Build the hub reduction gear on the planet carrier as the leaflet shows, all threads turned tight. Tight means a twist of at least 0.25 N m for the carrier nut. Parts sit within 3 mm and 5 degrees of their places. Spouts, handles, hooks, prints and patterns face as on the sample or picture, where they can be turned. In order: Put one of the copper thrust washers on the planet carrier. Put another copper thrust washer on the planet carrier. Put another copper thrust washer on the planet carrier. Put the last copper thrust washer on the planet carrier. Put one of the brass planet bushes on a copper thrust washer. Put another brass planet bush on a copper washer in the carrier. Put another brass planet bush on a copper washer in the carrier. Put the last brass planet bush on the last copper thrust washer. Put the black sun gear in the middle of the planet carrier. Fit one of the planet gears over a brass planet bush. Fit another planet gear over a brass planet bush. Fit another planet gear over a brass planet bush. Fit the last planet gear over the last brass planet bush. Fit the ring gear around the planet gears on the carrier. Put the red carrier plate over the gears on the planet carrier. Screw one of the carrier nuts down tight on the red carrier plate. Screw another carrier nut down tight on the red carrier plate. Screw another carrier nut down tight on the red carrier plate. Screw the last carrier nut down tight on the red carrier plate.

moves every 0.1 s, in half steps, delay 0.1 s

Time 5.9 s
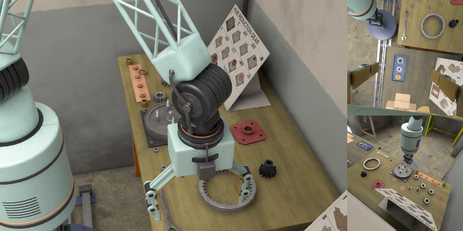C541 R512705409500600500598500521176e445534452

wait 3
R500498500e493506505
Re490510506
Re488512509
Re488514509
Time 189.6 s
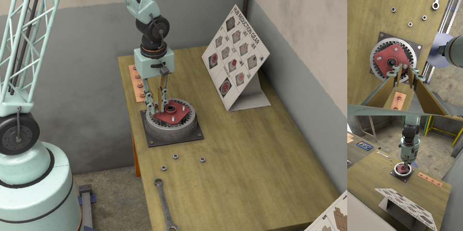C541 R481759567500600500410500456023e433571535

R496500495500420500500
R496500495500422500500
R496500495500424500500
R499500496500424500500
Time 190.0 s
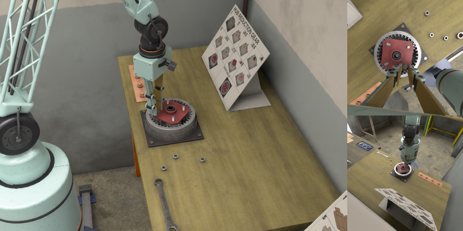C541 R480759566500600500452500412023e432571535

R500500496500424500500
R500500494500424500500
R500500494500422500500
R500500496500422500500
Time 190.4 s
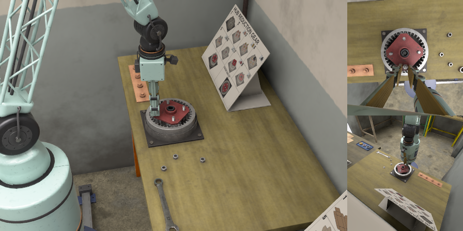C541 R480759565500600500509500400023e432571534

R502500495498424501500
R502500495498424501500
R503500497500422500500
R505500496500422500500
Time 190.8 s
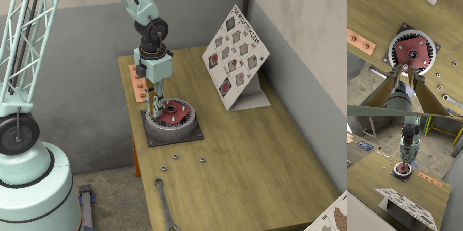C541 R481759564500600500564500423023e432571534

R505500496500424500500
R506500498500424500500
R504500500499422498500
R505500502499420498500
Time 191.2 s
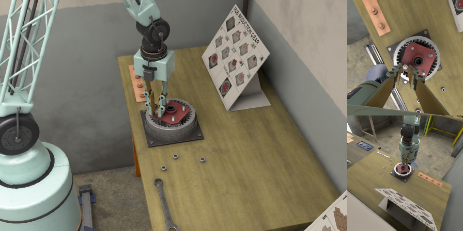C541 R482759563500600500596500472023e433571533

R503500503500432500500
R503500501500464500500
hold
R498500501
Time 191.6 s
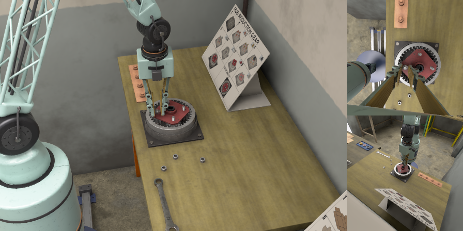C541 R482759564500600500599500512023e433571534

hold
hold
R500500500500500500490
hold
hold
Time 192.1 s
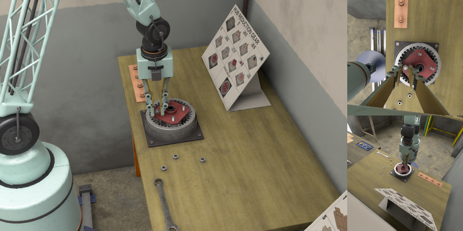C541 R482759564500600500599500511023e433571534

hold
hold
hold
R500500500500502500495
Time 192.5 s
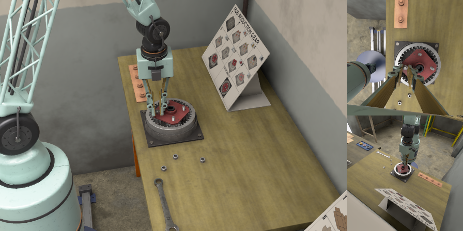C541 R482759564500600500599500511017e433571534

R500500500500528500500
R497500499500558500500
R497500499500574500500
R496500501500578500500
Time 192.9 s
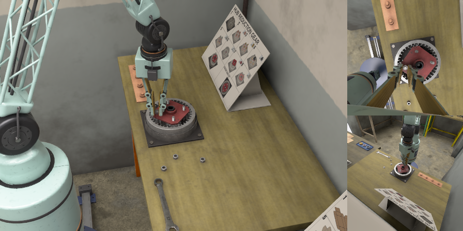C541 R482759564500600500598500482017e433571534

R496500501500578500500
R496500501501576502500
R496500501500576500500
R497500503500576500500
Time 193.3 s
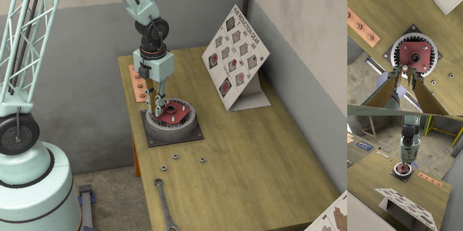C541 R481759564500600500571499430017e433571534

R499500503503576501500
R499500503503578501500
R499500503500578500500
R500500504500578500500
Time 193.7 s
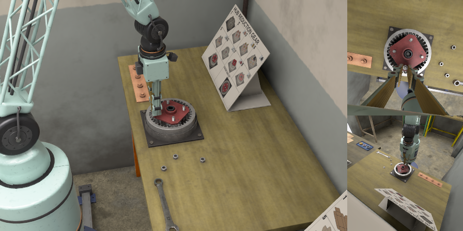C541 R481759565500600499519499402017e432571534

R500500504502576499500
R501500504502576499500
R501500504502578499500
R501500504502578499500
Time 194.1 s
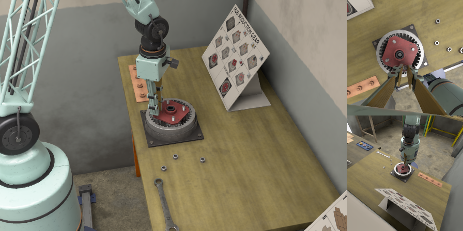C541 R481759566500600499460499408017e433571535

R501500504502580499500
R503500503502582499500
R503500503502580499500
R503500503502580499500
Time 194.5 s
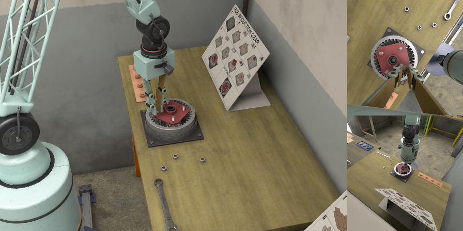C541 R481759566500600499414499448017e433571535

R503500501502574499500
R503500501502544499500
hold
hold
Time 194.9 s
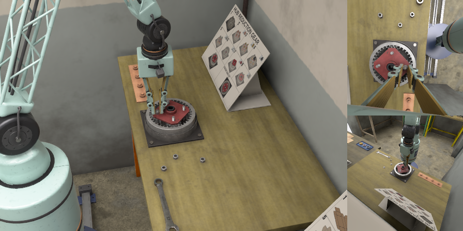C541 R482759566500600500401500489017e433572535

R500500500500500500510
R500500500500500500506
R500500500500494500500
R497500503500466500500
R495500504500434500500
R494500502500420500500
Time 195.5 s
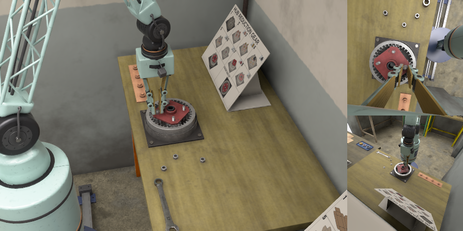C541 R482759566500600500404500471017e433571535

R494500500500418500500
R495500498500420500500
R496500495500422500500
R498500494500422500500
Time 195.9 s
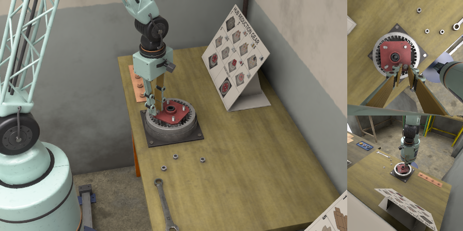C541 R481759567500600500439500421023e432571536

R498500494500422500500
R499502496500422500500
R498500494500424500500
R500500494500424500500
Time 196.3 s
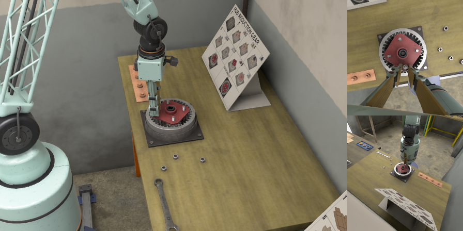C541 R480759565500600500495500400023e432571535

R502500495500422500500
R502500495498422501500
R502500495498424501500
R503500497500424500500
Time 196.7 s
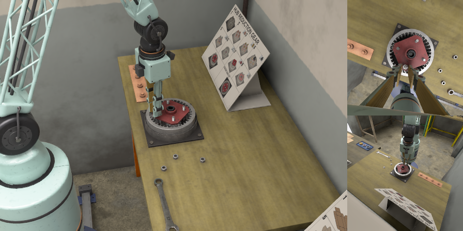C541 R480759564500600500552500415023e432571534

R505500496500422500500
R503500497500424500500
R506500498500424500500
R506500500500422500500
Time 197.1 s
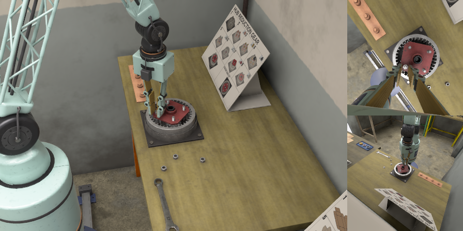C541 R481759563500600500591500458023e433571534

R505500502500420500500
R503500503500432500500
R501500502499464498500
hold
